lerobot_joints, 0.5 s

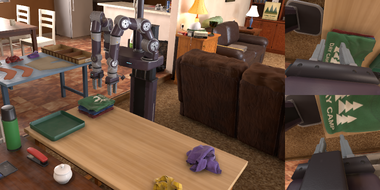R joints -22 46 8 126 -78 0 10, 337 -79 930, 0 0 -100, 100 0 0, 42. L joints -22 27 42 103 -2 7 -67, 345 75 930, 1 0 -100, 100 -1 1, 42. Torso joints 826. Base. Camera 1685 1279 1711, -75 -52 -40, -59 81 5
{"right_j1.pos": -21.6, "right_j2.pos": 45.8, "right_j3.pos": 8.4, "right_j4.pos": 126.0, "right_j5.pos": -78.3, "right_j6.pos": -0.3, "right_j7.pos": 9.9, "right_grip.pos": 44, "left_j1.pos": -22.0, "left_j2.pos": 26.6, "left_j3.pos": 42.1, "left_j4.pos": 103.4, "left_j5.pos": -1.7, "left_j6.pos": 7.4, "left_j7.pos": -66.9, "left_grip.pos": 44, "t1.pos": 826.1, "forward.pos": 0.0, "left.pos": 0.0, "turn_left.pos": 0.0}

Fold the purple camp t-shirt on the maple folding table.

{"right_j1.pos": -21.9, "right_j2.pos": 49.5, "right_j3.pos": -2.8, "right_j4.pos": 132.9, "right_j5.pos": -70.1, "right_j6.pos": 0.4, "right_j7.pos": 2.0, "right_grip.pos": 44, "left_j1.pos": -22.0, "left_j2.pos": 24.7, "left_j3.pos": 41.3, "left_j4.pos": 104.8, "left_j5.pos": -1.4, "left_j6.pos": 8.6, "left_j7.pos": -67.1, "left_grip.pos": 44, "t1.pos": 814.7, "forward.pos": 0.0, "left.pos": -0.1, "turn_left.pos": 0.0}
